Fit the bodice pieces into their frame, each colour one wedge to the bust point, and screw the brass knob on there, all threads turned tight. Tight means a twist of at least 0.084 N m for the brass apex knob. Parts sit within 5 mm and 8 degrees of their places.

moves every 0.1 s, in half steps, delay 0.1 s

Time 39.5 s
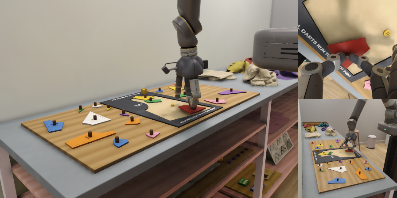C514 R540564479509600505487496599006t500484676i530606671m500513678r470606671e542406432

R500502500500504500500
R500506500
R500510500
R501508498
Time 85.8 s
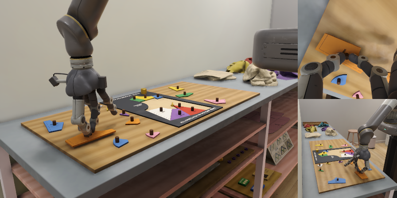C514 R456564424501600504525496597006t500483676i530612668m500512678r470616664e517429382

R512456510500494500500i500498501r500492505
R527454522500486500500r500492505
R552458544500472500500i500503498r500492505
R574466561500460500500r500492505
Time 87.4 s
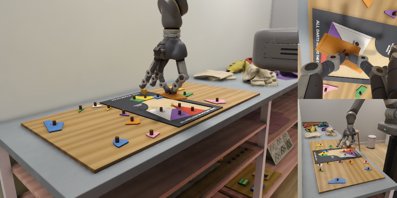C514 R522549478496600502418496557006t500483676i530604673m500512678r470600675e553397430

R586522571500454500500
R582524568500458500500
R563530549501468498500
R537534530501480498500
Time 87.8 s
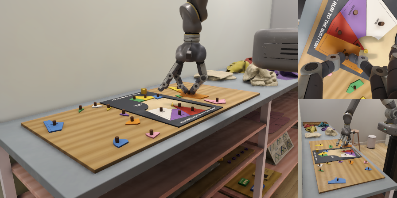C514 R540554493496600501404496526006t500483676i530604673m500512678r470600675e565399447

R515534515500490500500
R503532505
R502528501
R501522498
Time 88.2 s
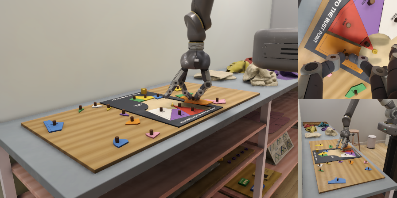C514 R544562496496600500402496519006t500483676i530604673m500512678r470599675e567404455

R500512500
R500504500
R500500500502500501500
hold
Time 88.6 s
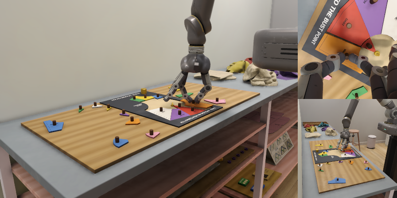C514 R544564496496600501402496519006t500483676i530604673m500512678r470599675e566406457

hold
R500500500498502499500
hold
R500502500
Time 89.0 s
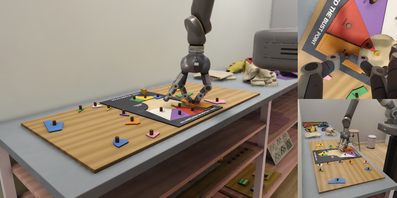C514 R544564496496600500402496520006t500483676i530604673m500512678r470599675e566406456

R500504500
R500506500
R500506500
R502506501500502500500
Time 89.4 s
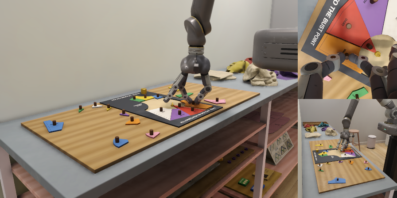C514 R544565496496600500402496520006t500483676i530604673m500512678r470599675e566407457

Rt500507497i500503498m500489495
R502502501t500502499i500501499m500496499
Rt500499500i500501500m500501500
Rt500498500m500502500
Rt500497500i500502499m500503500
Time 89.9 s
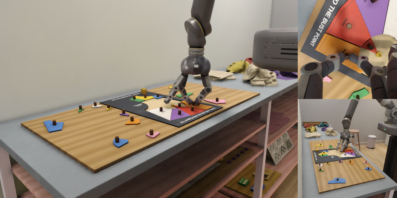C514 R544566496496600500402496521008t500483676i530603674m500513678r470599675e566408458

R501498498t500496500m500504500
R501496498t500494500i500510493m500507500r500512492
R500496500t500496500i500510493r500518488
Ri500515488m500504500r500519487
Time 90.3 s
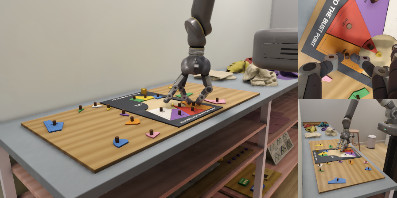C514 R544566495496600500402496521016t500479676i530606672m500518678r470601674e566407457

Ri500510492r500515489
Ri500510492r500509493
R500496500r500505495
R500480500r500503497
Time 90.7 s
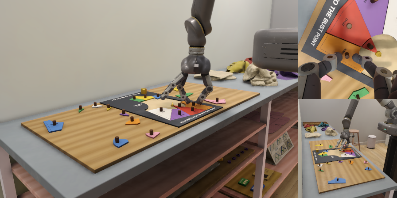C514 R544565496496600500402496521022t500476676i530620661m500522678r470622660e566407457

R502464501500502500500i500501499
R513456506500508500500
R530458513500518500500
R557470527500534500500i500501499
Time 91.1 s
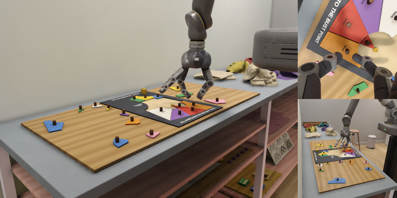C514 R545559496496600501403496523022t500476676i530624658m500522678r470624657e568403453

R581482538500548500500
R590496543500554500500
R586510540500552500500
R563524529500538500500
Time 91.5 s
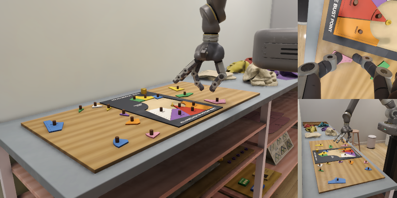C514 R561554504496600502416496554022t500476676i530625657m500522678r470624657e575400454

R539528517501524498500
R517520507501510498500
hold
R500500500500500500500
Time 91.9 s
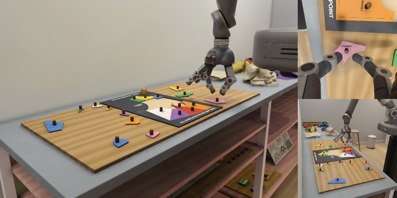C514 R571559508497600503429496570022t500476676i530625657m500522678r470624657e578403459

hold
R500502500
R501512498
R501522498
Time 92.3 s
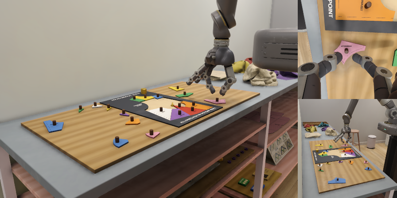C514 R571559508497600503429496571022t500476676i530625657m500522678r470624657e578403459

R500526500
R499524502t500504500m500495500
R500518500t500505500
R500510500t500505500m500495500
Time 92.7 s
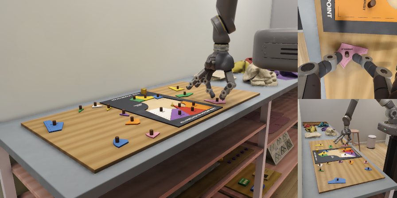C514 R571565508497600502429496571021t500477676i530625657m500521678r470624657e578407463

R500504500t500505500m500494500
R500502500t500505500m500494500
Rt500505500m500494500
Rt500501500m500498499
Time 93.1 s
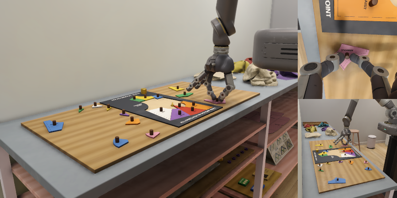C514 R571566508497600503429496571009t500482676i530625657m500515679r470624657e578408463

Rt500504498i500497502m500493497r500498502
Rt500507496i500493506m500487494r500493506
R500500500t500509496i500493506m500485493
R500494500i500492506r500492506e493496494
R500486500t500509497i500492506m500485494r500492506
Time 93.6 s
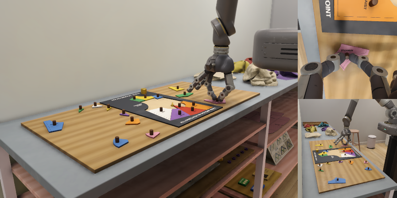C514 R571566508497600503429496571006t500484675i530620661m500513678r470620661e578408464

R500474500i500492506r500492506
R500462500500498500500i500492505r500492505
R486454498500490500500i500492505r500492505
R469454493500480500500i500492505r500492505
